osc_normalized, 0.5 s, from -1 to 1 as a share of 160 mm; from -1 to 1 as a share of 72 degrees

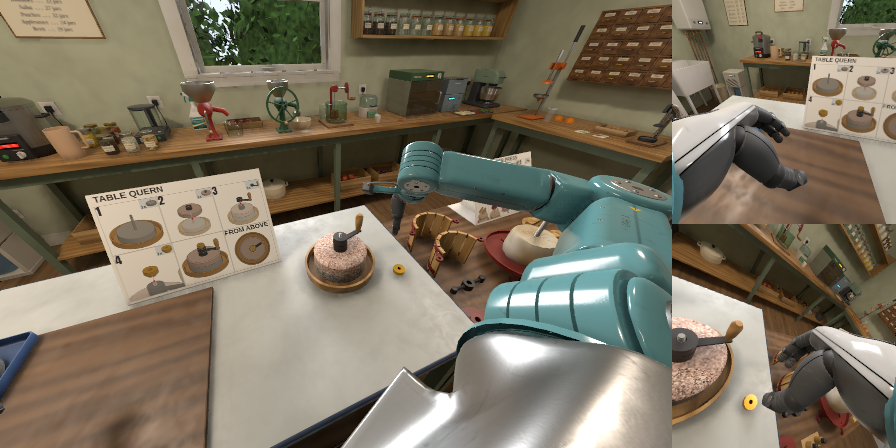R 357 -487 198, 0 0 -100, 52 -85 0, 52, tips 15 13 124, 24 80 125, 6 80 125. L 504 221 199, 16 -62 -77, -97 -25 0, 58, tips 15 -10 125, 24 -83 126, 6 -83 125. Base. Head -42 38. Camera 119 -58 555, 58 -53 -62, -67 -74 0

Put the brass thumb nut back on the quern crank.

[-0.160, -0.118, -0.417, 0.003, -0.002, 0.241, -0.09, 0.000, 0.000, 0.000, 0.000, 0.000, 0.000, 0.000, 0.000, 0.000, 0.000, 0.000, 0.000, 0.000, 0.000, 0.000, -0.20, 0.000, 0.000, 0.000, 0.000, 0.000, 0.000, 0.000, 0.000, 0.000, 0.000, 0.000, 0.000, 0.000, 0.000]
